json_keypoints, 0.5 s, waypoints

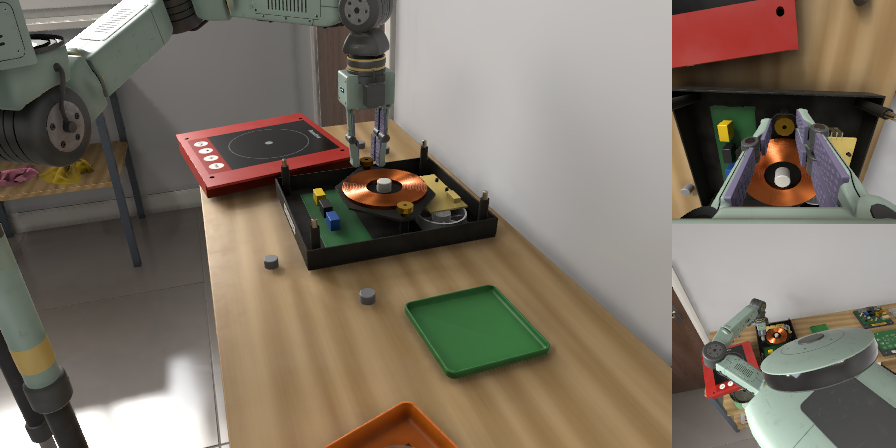R 684 -201 72, 0 0 -100, 88 -48 0, 30. Base. Camera 15 -794 441, 61 62 -50, 70 -72 -3
{"arm": {"points": [684.7, -200.5, 192.0, 662.1, -188.5, 72.1, 706.3, -212.5, 71.9]}, "base": [0.0, 0.0, 0.000]}

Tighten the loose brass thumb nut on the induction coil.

{"arm": {"points": [683.9, -200.9, 192.6, 669.6, -190.5, 72.7, 698.8, -210.3, 72.6]}, "base": [-0.1, 0.2, 0.000]}
